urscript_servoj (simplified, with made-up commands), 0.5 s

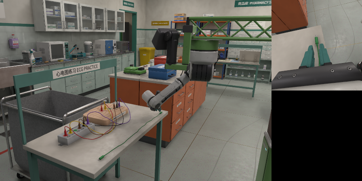R joints 82 82 -132 114 33 -99 -30, 649 -393 54, -11 -76 -64, -99 15 0, 19. Torso joints 446. Base. Camera 245 1114 625, 35 -90 -26, -93 -37 1
servoj([1.4279, 1.4262, -2.3084, 1.9904, 0.5766, -1.7320, -0.5323])
rq_move(203)
set_torso([0.446])
set_base([0.000, 0.000, 0.0000])

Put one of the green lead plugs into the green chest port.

servoj([1.4449, 1.4046, -2.3514, 1.8834, 0.5330, -1.6180, -0.5689])
